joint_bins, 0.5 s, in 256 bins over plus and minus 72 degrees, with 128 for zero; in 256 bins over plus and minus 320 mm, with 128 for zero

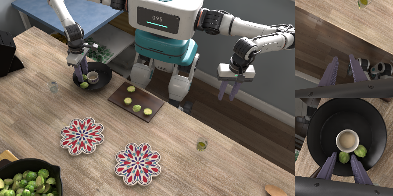R joints 121 61 -123 118 -80 78 -43, 395 -283 19, 0 0 -100, 100 8 0, 44. L joints 139 80 -119 116 106 -104 56, 349 390 127, 0 0 -100, 34 -94 0, 35. Torso joints 194. Base. Camera 1140 329 978, -60 -22 -77, -37 93 3

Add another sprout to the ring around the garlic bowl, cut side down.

137 119 133 124 141 135 134 87 128 128 128 128 128 128 128 70 128 128 128 128
